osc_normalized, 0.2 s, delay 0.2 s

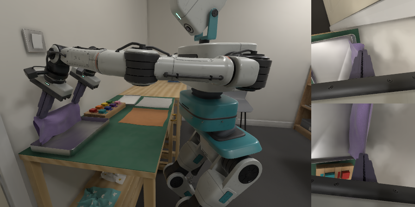R 654 -177 139, 50 -21 -84, 78 -32 54, 2. L 727 -2 140, 50 -21 -84, 78 -32 54, 2. Base. Camera 403 622 357, -19 -93 -31, -98 20 -1

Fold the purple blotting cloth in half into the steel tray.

[-0.038, 0.022, -0.056, 0.000, 0.000, 0.000, 1.00, -0.042, 0.022, -0.053, 0.004, 0.008, 0.000, 0.99, 0.000, 0.000, 0.000]
